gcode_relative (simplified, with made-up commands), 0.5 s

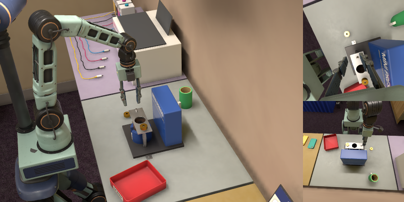R 380 107 169, 0 0 -100, 100 -3 0, 47. Base. Camera 110 -1371 1279, 19 78 -60, 96 -27 -5

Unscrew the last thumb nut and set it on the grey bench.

G91 G1 X9.9 Y-106.1 Z-0.2 A-0.2 B-0.2 C-59.0 S46.7
